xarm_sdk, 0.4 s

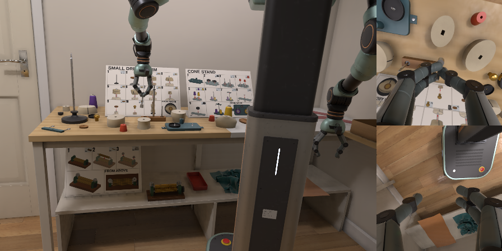R 112 -245 767, 0 0 -100, 0 100 0, 59, tips 0 -39 145, 12 38 146, -12 38 146. L 304 596 914, 0 0 -100, -49 87 0, 0, tips 0 6 144, 12 -2 144, -12 -8 146. Base. Camera -1032 174 1151, 95 13 -27, 15 -99 6
right.set_servo_cartesian([111.5, -245.2, 767.1, -180.0, -0.1, -180.0])
right.set_gripper_position(400)
right.move_thumb(0.0, -38.9, 145.4)
right.move_index(11.5, 37.6, 146.4)
right.move_middle(-11.5, 37.6, 146.4)
left.set_servo_cartesian([304.2, 595.9, 913.6, 180.0, 0.1, -150.9])
left.set_gripper_position(0)
left.move_thumb(0.0, 6.5, 144.2)
left.move_index(11.5, -2.4, 144.0)
left.move_middle(-11.5, -7.7, 146.3)
base.move(0.0, 0.0, 0.0)

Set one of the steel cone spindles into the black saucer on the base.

right.set_servo_cartesian([111.7, -245.4, 767.0, -180.0, -0.1, -180.0])
right.set_gripper_position(403)
right.move_thumb(0.0, -39.2, 145.5)
right.move_index(11.5, 37.9, 146.4)
right.move_middle(-11.5, 37.9, 146.4)
left.set_servo_cartesian([294.5, 571.8, 914.3, 179.9, 0.0, -121.1])
left.set_gripper_position(2)
left.move_thumb(0.0, -0.7, 140.5)
left.move_index(11.5, 0.1, 142.7)
left.move_middle(-11.5, 0.5, 142.7)
base.move(-0.1, -0.1, 0.0)
